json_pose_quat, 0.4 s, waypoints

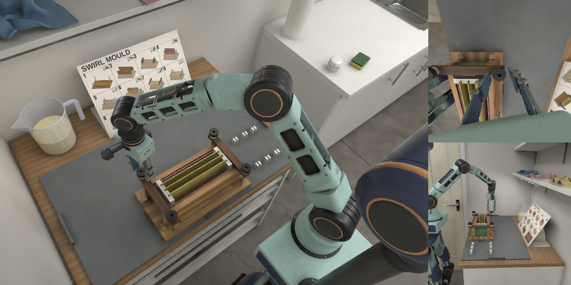R 501 301 169, 0 -2 -100, 96 27 0, 48. Base. Camera -1 470 1052, 42 -39 -82, -60 -80 8
{"arm": {"position": [0.501, 0.301, 0.169], "rotation": [0.006, 0.604, 0.797, -0.006], "gripper": 0.048}, "base": [0.000, 0.000, 0.000]}

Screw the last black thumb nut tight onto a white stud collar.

{"arm": {"rotation": [0.005, 0.564, 0.825, -0.005], "gripper": 0.006}}
